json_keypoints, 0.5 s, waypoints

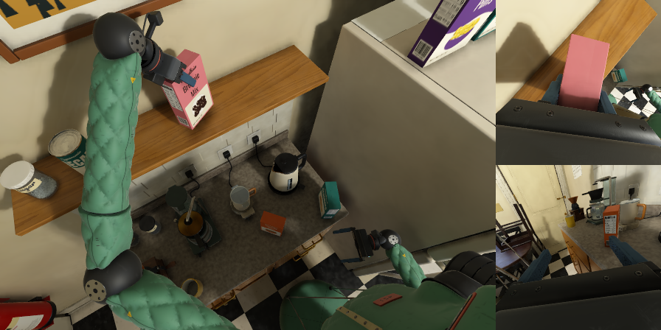R 325 -143 170, 41 91 -7, 91 -41 1, 110. L 880 152 831, 25 -44 -86, -87 -49 0, 52. Camera 332 232 1292, 43 -19 -88, -50 -86 -6
{"right": {"points": [276.2, -251.8, 178.7, 265.9, -116.0, 169.4, 384.5, -169.2, 170.2]}, "left": {"points": [849.9, 204.3, 934.8, 848.4, 134.2, 831.0, 911.1, 169.2, 831.3]}}

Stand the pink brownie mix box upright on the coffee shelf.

{"right": {"points": [276.7, -252.0, 178.4, 266.4, -116.2, 169.2, 385.0, -169.4, 170.0]}, "left": {"points": [849.8, 203.2, 935.7, 852.2, 135.2, 832.0, 906.9, 165.7, 832.2]}}
